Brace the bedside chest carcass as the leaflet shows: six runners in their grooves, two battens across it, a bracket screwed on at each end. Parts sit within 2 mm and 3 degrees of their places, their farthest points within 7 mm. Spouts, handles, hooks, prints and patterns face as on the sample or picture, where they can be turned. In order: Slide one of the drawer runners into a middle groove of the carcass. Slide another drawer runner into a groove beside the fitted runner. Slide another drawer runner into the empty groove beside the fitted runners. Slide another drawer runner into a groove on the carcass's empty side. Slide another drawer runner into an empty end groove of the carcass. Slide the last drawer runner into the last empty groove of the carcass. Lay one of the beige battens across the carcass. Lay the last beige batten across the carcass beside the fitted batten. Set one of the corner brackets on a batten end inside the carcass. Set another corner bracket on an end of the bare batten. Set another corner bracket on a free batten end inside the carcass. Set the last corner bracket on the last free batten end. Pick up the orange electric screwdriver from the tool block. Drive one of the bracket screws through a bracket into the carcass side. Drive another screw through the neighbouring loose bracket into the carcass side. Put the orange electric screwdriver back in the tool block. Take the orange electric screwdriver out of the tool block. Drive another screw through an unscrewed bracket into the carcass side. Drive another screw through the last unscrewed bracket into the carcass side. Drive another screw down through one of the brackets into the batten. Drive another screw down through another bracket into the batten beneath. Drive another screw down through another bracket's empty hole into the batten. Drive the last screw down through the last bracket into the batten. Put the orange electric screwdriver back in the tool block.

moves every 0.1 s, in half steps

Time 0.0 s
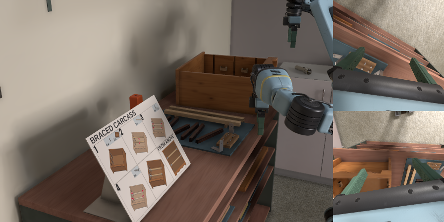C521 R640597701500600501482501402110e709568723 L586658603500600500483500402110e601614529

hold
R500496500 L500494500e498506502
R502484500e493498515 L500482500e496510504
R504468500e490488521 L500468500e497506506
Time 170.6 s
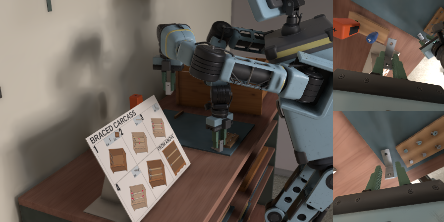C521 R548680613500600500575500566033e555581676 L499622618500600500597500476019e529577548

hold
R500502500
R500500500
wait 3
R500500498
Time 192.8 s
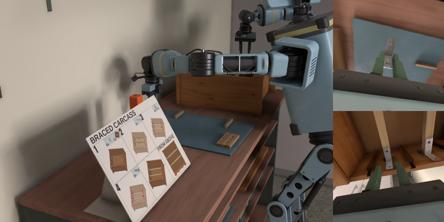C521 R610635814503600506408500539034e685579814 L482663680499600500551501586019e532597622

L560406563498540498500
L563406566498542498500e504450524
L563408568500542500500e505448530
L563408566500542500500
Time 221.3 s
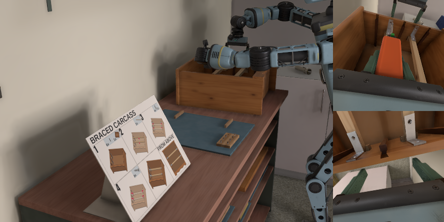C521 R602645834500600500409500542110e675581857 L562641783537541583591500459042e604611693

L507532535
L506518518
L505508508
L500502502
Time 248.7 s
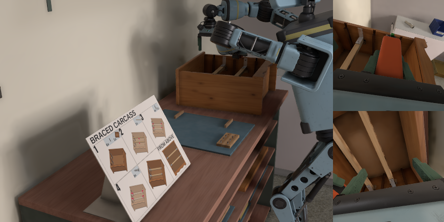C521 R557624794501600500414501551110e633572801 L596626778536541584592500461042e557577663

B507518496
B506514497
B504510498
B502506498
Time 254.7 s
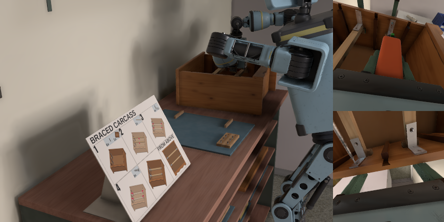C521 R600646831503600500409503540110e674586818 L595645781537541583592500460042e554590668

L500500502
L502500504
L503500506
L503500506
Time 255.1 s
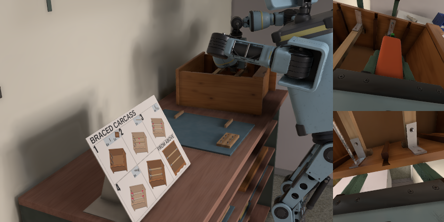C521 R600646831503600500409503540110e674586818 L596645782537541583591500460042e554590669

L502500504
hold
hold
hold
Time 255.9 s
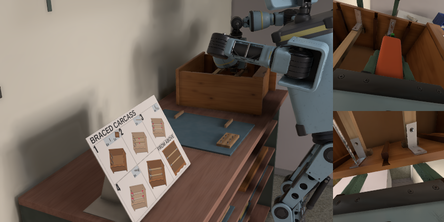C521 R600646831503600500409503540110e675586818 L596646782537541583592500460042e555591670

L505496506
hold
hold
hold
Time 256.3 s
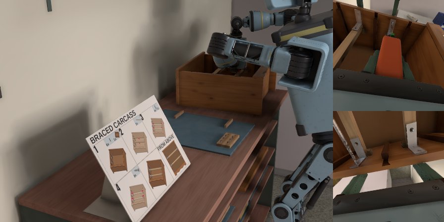C521 R600646831503600500409503540110e675586818 L596646782537542583592500460042e555590670

hold
hold
L507498505502500500500
hold
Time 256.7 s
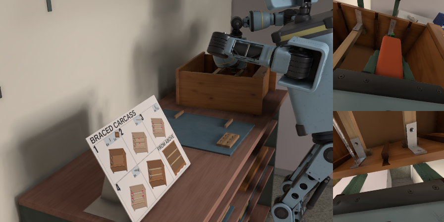C521 R600646831503600500409503540110e675586818 L596646782536541584592500460042e555590670

hold
L504498500
L500498498
R500500498500502500500 L500498498
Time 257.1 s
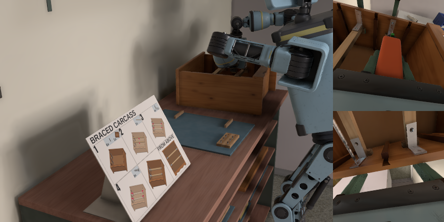C521 R600646831503600500409503540110e675586818 L596645782536541584592500460042e555590670

hold
L500498498
hold
hold
hold
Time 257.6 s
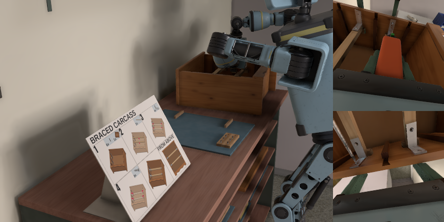C521 R600646831503600500409503541110e675586818 L596645782536541584592500460042e555590670

L500496500
hold
L502498500
L502498502
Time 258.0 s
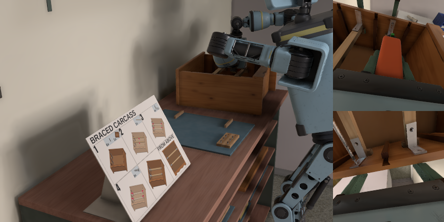C521 R600646831503600500409503541110e675586818 L596645782536541584592500460042e555590670

L504498504
hold
hold
hold
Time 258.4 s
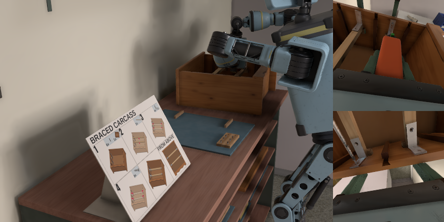C521 R600646831503600500409503540110e675586818 L596645782536541584592500460042e555589670

hold
hold
L504498504
hold
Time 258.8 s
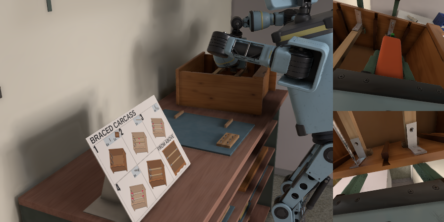C521 R600646831503600500409503540110e675586818 L596645782536542583592500460042e555589670

hold
L505498506
hold
L507498505
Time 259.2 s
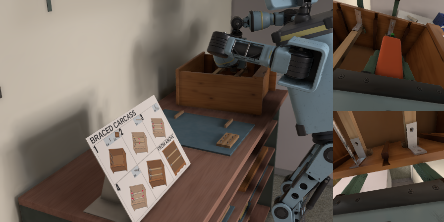C521 R600646831503600500409503540110e675586818 L596645782536541583592500460042e555589670

L507498507
hold
hold
hold
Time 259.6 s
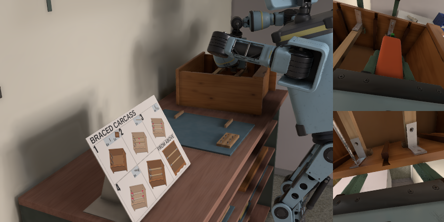C521 R600646831503600500409503540110e675586818 L596645782536541583592500460042e555589670

hold
hold
hold
hold
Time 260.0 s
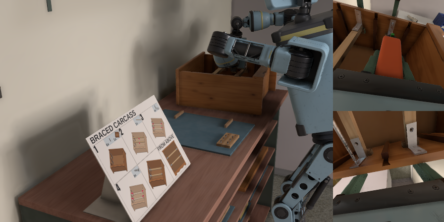C521 R600646831503600500409503540110e675586818 L596645782536541583592500460042e555589670

hold
hold
hold
hold
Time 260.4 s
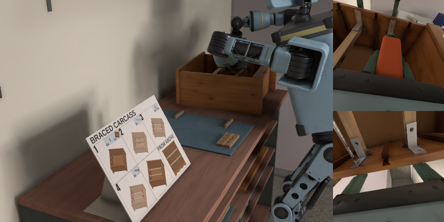C521 R600646831503600500409503540110e675586818 L596645782536541584592500460042e555589670

L507498507
hold
hold
hold
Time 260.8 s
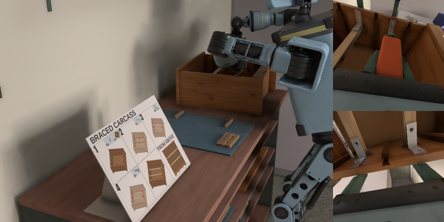C521 R600646831503600500409503540110e675586818 L596645782536541584592500460042e555589671

hold
hold
hold
hold
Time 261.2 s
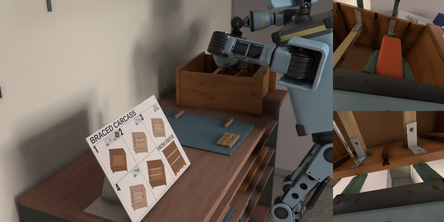C521 R600646831503600500409503540110e675586818 L596645782536541584592500460042e555589671

R498500496 L509498507
R497500492 L511498511
R495500490 L513498513
R495500486 L516500517
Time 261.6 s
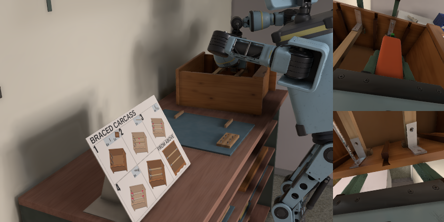C521 R600646831503600501409503540110e675586818 L597645782536541584592500461042e556588671

L518500516
L518498518
hold
R493500485 L516498519
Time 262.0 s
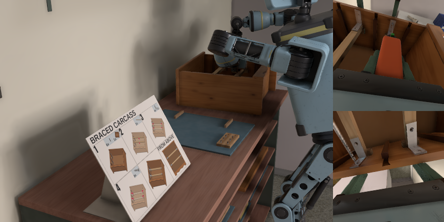C521 R600646831503600501409503540110e675586818 L597645783536541584592499461042e556588671

L516500519502502502500
L518500518
L518498520
hold
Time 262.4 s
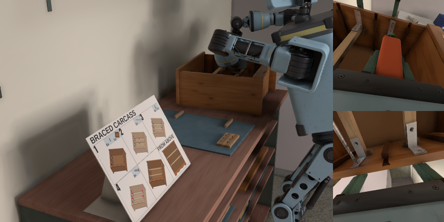C521 R600646831503600501409503540110e674586818 L597645783535541584592500461042e556588672

hold
L516498521
L516498521
hold
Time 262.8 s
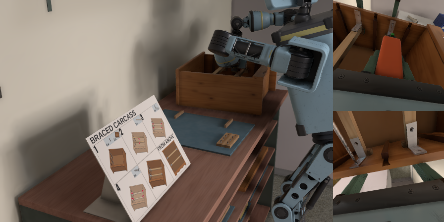C521 R600646831503600501409503540110e675586818 L597645783536541584592500461042e556588672

L518500520
hold
L516498521
L516498521
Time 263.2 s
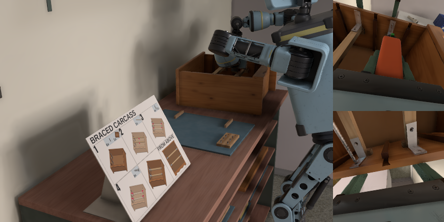C521 R600646831503600501409503540110e675586818 L597645784536541584592499461042e557588672

hold
L518500520
hold
L516498521
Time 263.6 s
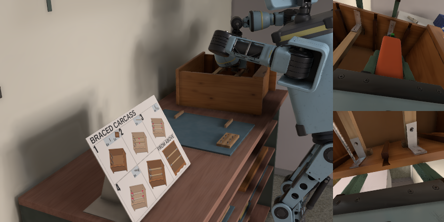C521 R600646831503600501409503540110e675586818 L597645784536541584592499461042e557588673

hold
hold
hold
hold
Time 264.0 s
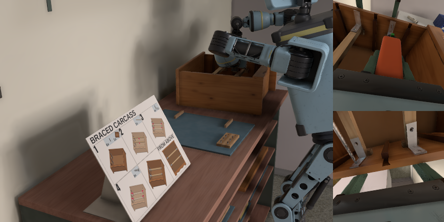C521 R600646831503600501409503540110e675586818 L598645784536541584592498461042e557589672

hold
R495500490 L507498509
R497500494 L498496502
R500500496 L498496500
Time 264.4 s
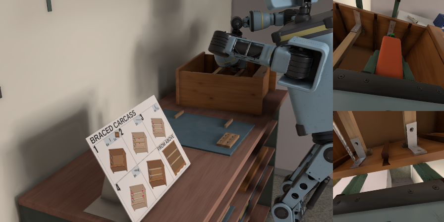C521 R600646831503600500409503540110e675586818 L597645784536542583592500461042e556589672

L498498500
R500496500 L500498498
R500490502 L497496494
R503476506 L490488483
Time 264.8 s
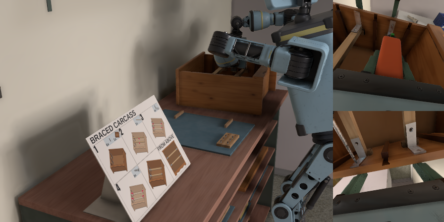C521 R600645831503600500409502541110e675586818 L597645784536542584592501460042e556589671

R505466508 L483480469
R503462506e500484498 L470472455
R500466504e502480496 L456466440
R500476500e500492498 L439462425
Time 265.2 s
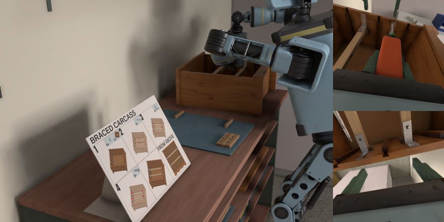C521 R601638833503600500409502541110e675583817 L590640774536541584592501460042e550585661

R500488500e500494498 L426462417
R500498500 L419468409
L415464406
L415470404500502498500
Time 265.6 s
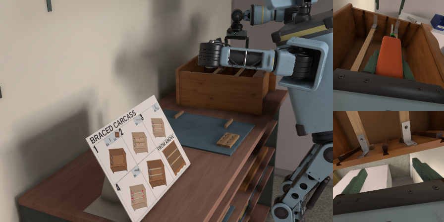C521 R601636833503600500409502541110e675582817 L573632755536541584592501460042e541594635

L415470406
L413470406
L413468406
L413468406500500500500
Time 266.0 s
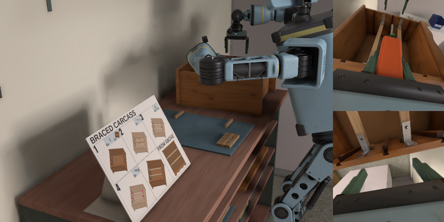C521 R601636833503600500409503541110e675582817 L554625734536541584592501460042e541602611

L413472406496500502500e513496426
L413480404488500505500e514480438
L410486402479500510500e513470451
L410494398467502517500
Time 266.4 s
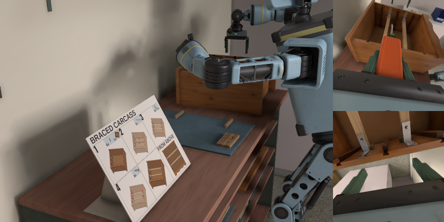C521 R601636832503600500409502541110e675582817 L535620713534550580592501460042e544599597

L408506396458502522500
L406506394452500525500
L405508392448500525500e503450506
L405508392448502525500e501452514
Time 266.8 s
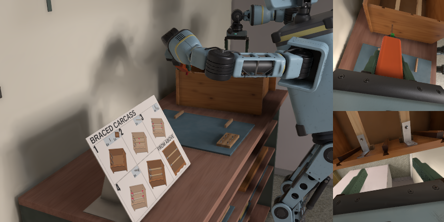C521 R601636832503600500409503541110e675583817 L515622689523579557591503458042e545590595

L405506390448502525500e500460520
L403504391448502525500e498466526
L403502389448502525500e499464530
L405502388446502525500
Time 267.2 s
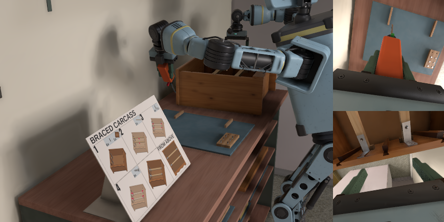C521 R601636832503600500409503541110e675582817 L494624665508597522589503455042e545582601

L405496390446502525500
R502502500 L407500390448502523500
L412500396450502523500
L425506413458502520500
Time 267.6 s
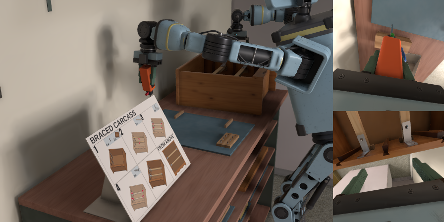C521 R601636832503600500409503541110e675582817 L474624642491598484588501453042e543579609

L444512435467502515500
L466516461479502508500
L484516479
L495510492496500502500
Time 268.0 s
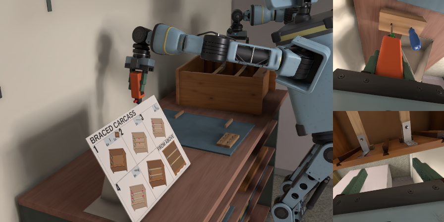C521 R601636832503600500409503541110e675582817 L466628632484594469588499452042e542581613

hold
L500498502
hold
hold
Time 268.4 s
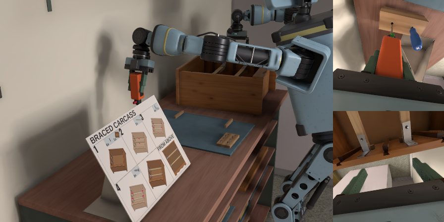C521 R601636832503600500409503541110e675582817 L466628632483593468588499452042e542581612

hold
L500502498
L500508496
L497514492
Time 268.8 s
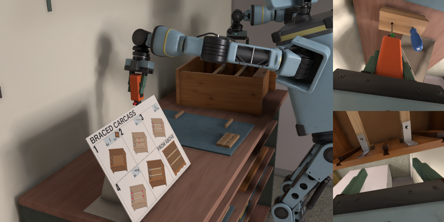C521 R601636832503600500409503541110e675582817 L465630631483593468588499452042e542581612

L495518490
L495522492498500500500
R500500500 L497524494
L500528498
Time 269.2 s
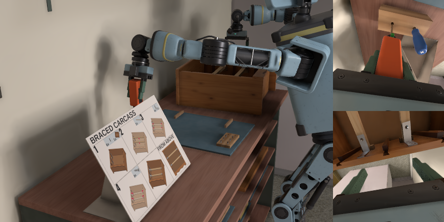C521 R601636832503600500409503541110e675582817 L465635629483593467588499452042e542584612

L500530498
L500538500
L500544500
L502544500
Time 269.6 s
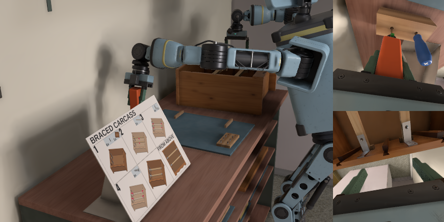C521 R601636832503600500409503541110e675582817 L465644629483593468588499452042e541588611

L502540500
L500528500
L500518500
L500508500
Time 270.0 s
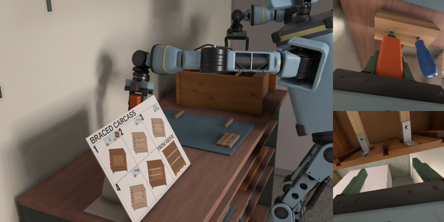C521 R601636832503600500409503541110e675582817 L465650629483593468588499452042e541591610

hold
L500500500
hold
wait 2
L502500500500500500528
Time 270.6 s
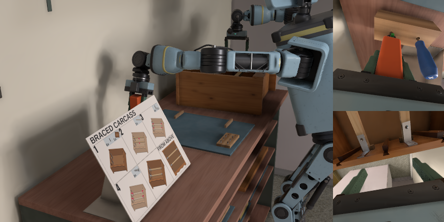C521 R601636832503600500409503541110e675582817 L465651629483593468588499452044e541591611

hold
L500500500
hold
R498500500 L500498500
